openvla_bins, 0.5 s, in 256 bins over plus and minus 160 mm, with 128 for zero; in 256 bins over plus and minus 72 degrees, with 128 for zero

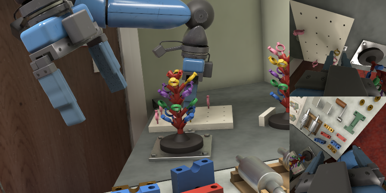R -68 2 599, 44 87 21, -49 43 -76, 94. L 111 23 1074, -7 97 25, -12 24 -96, 28. Base. Camera 350, -11 -97 -24

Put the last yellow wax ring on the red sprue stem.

128 128 128 128 128 128 255 130 141 133 129 132 128 75 128 128 128
